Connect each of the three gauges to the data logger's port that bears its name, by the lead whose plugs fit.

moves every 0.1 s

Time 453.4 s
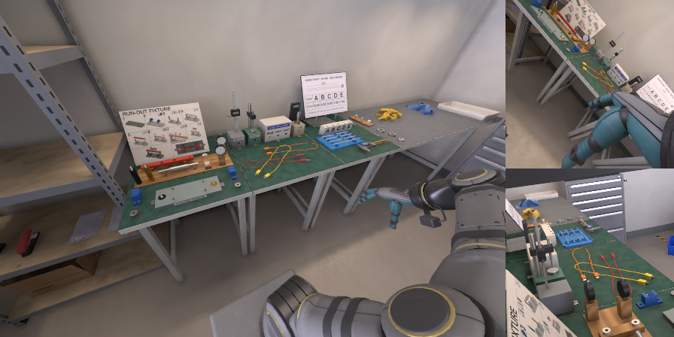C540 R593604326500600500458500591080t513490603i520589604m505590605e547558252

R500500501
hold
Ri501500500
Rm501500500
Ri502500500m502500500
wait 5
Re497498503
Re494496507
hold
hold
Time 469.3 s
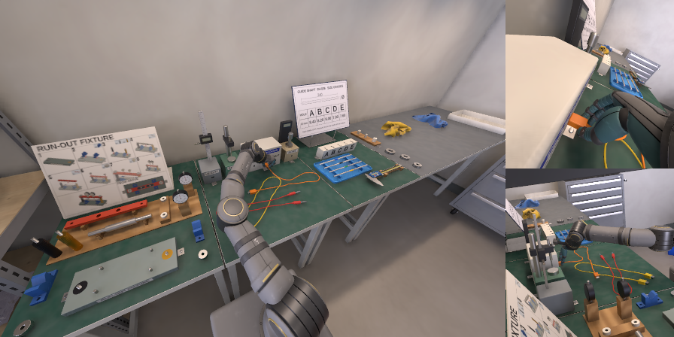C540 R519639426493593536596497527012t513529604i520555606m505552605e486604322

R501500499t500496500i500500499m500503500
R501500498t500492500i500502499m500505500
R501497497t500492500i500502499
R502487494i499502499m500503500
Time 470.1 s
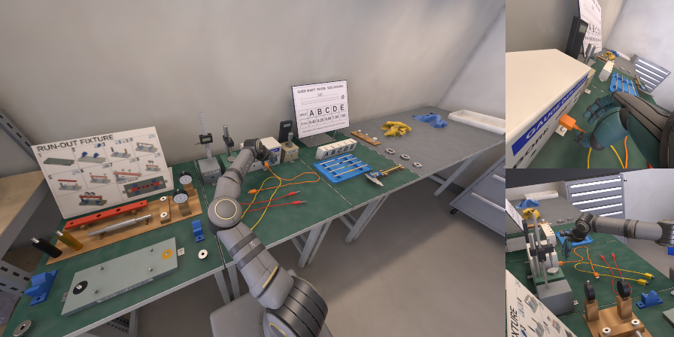C540 R519630420487593534591497542024t513520604i519558605m505558605e482598317

R492494473499467500500
R491498475499466500500
R490499475499466500500
R489499476499466499500e523452477
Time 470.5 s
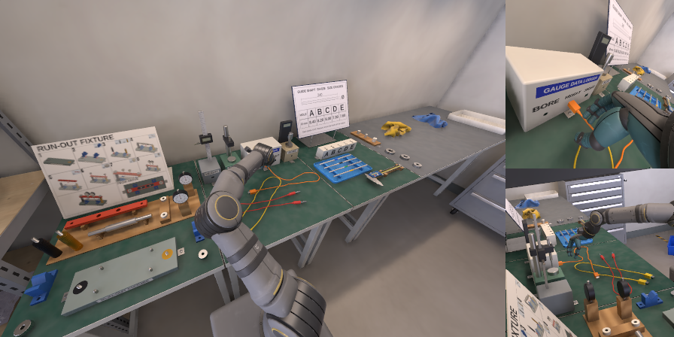C540 R515629411475593526568497573025t513520604i520558606m505558605e482581306

R489499476498466499500e530455480
R489499476498466499500e534460484
R489499476498465500500e538465487
R489498476499465500500e536472490
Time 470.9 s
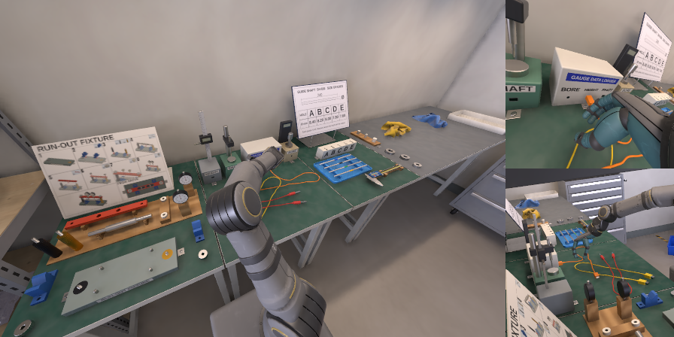C540 R511629402468594513534498594025t513520604i520558606m505558605e493567300

R489497477499465500500
R488497477499465500500
R488498477499465500500
R488500477499465500500
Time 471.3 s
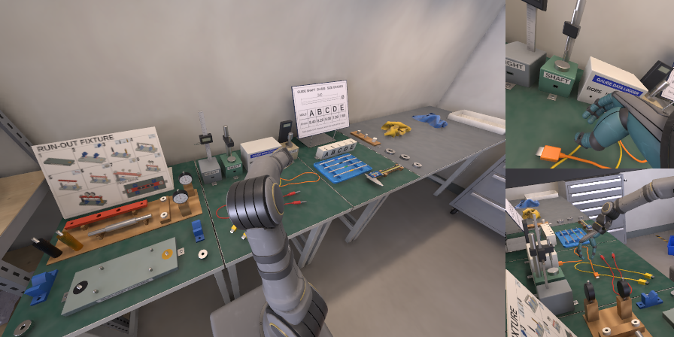C540 R507629394466594499495499600025t513520604i520558606m505558605e503561298

R489504477499467500500
R492513483499475500500
R495520489499484500500
R497519495
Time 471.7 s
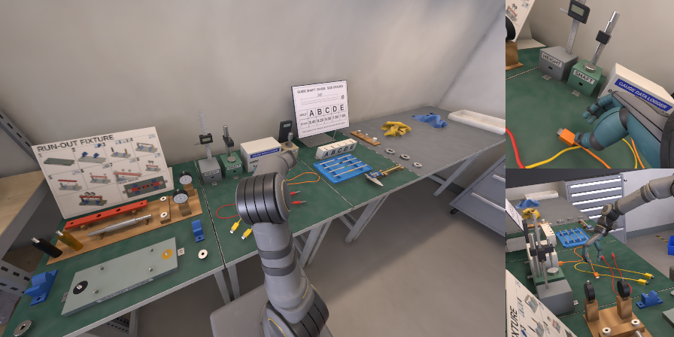C540 R504633388468594489467500595025t513520604i520558606m505558605e506561300

R499511498
R500504500500499500500
hold
hold
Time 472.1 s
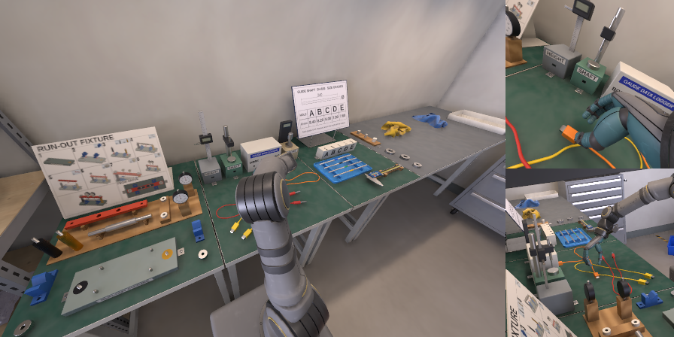C540 R504635388468594488466500594025t513520604i520558606m505558605e506562302

hold
R497509500t500499500i500501500m500502500e495503503
R495518499e493505505
R494525499m500501500
R495525499500501500500
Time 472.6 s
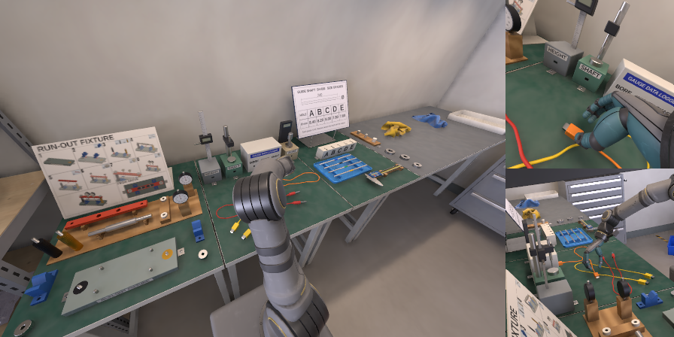C540 R503639388468594488466500594026t513520604i520559606m505559605e504563303

R496519503500503500500
R496514507500506500500
R496509508500508500500
R497506507500508500500
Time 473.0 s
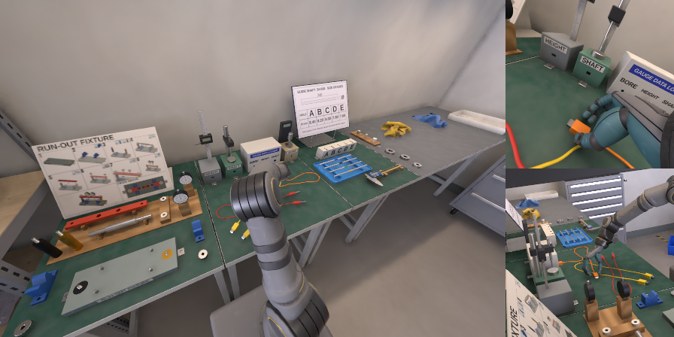C540 R501645389467594490471500596027t513519604i520559606m505559605e503565305

R499503504500506500500
hold
hold
Rm500501501
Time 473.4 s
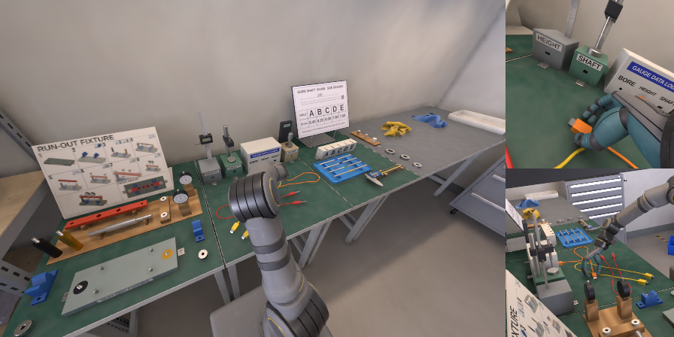C540 R501646390467594492476500597026t513519604i520559606m505558605e502565305

hold
Rm500502501
hold
hold
R502501500
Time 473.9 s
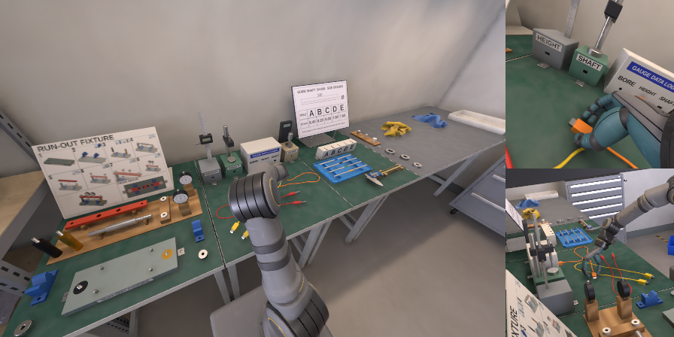C540 R501646390467594492476500597026t513519604i520559606m506558605e502565305

R503501500
R505501499m500503501
R506501499m499502501
R507501499500501500500
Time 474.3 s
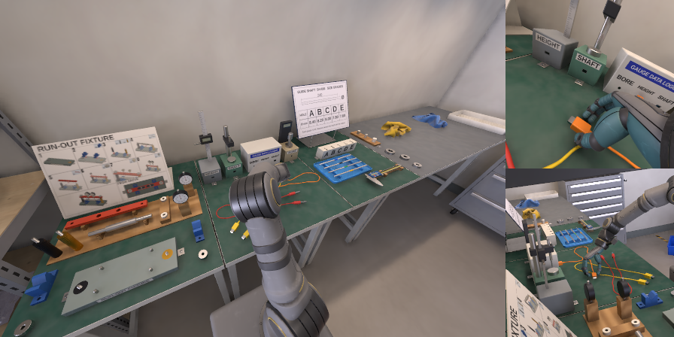C540 R502646390467594492476500597027t513519604i520559606m506560605e503565305

R507502499
hold
hold
hold
Rt500503500i500496500m500497500
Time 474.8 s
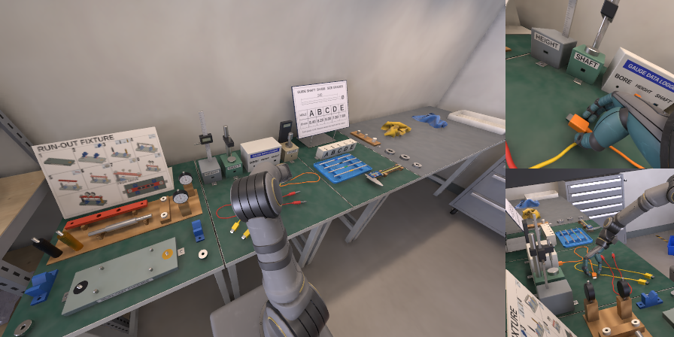C540 R503646390467594493476499597027t513519604i520559606m505560606e503564305

Rt500505500i500494500m500495500
Ri500494500m500494500
Rt500504500i500493500
Rt500504500i500494500m500494500
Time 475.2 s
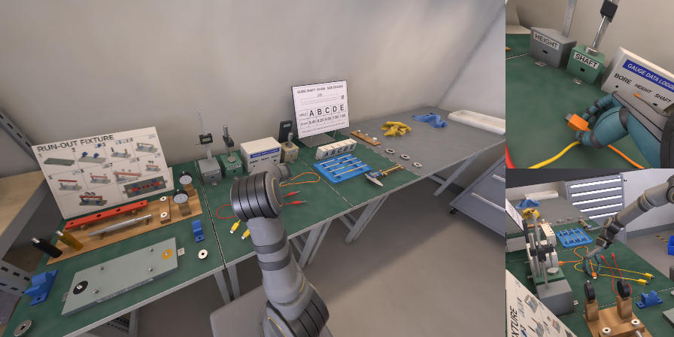C540 R504646390467594493477499597019t513524604i520553606m506557606e503565305

Rt500499500i500498499m499494499
Rm499494500
Rm500494500
Rm500495500
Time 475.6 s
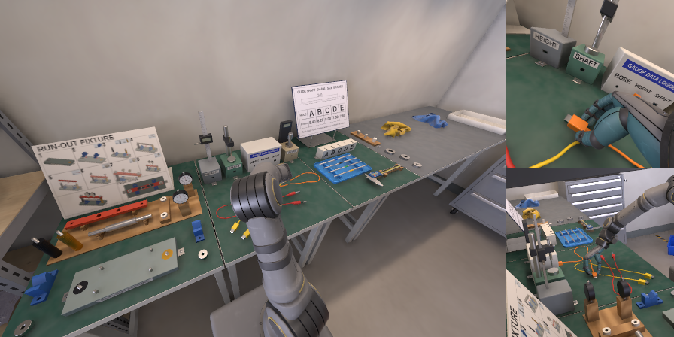C540 R504646390467594493477499597016t513522605i520552605m505552605e503565305

Rm500495500
Rt500505499i500499500m499498499
Rt501513497i499495499m499495498
Rt502520494i499492498m499492496
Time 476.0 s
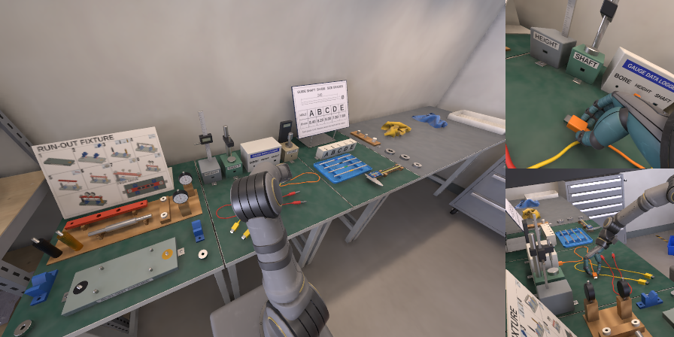C540 R504646390467594493477499597015t513523604i520551605m505550605e503565305

Rt502520493i499491496m499491495
Ri498489496m500490496
R501500500i498489496
R501499500t502518494
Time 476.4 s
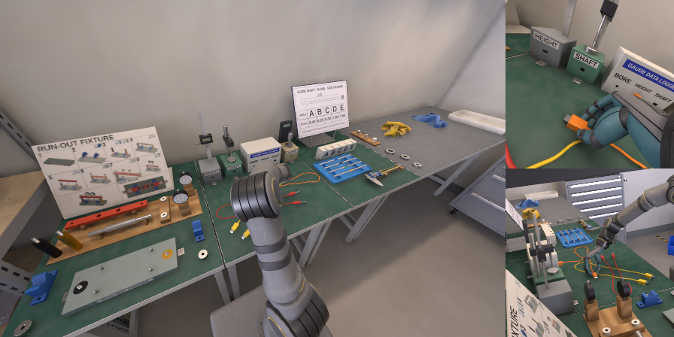C540 R504646390467594493477500597011t513526604i520551605m506550605e503565305

hold
Rt501515495i499491497m499491496
Rt501513496i499493497m499493496
hold
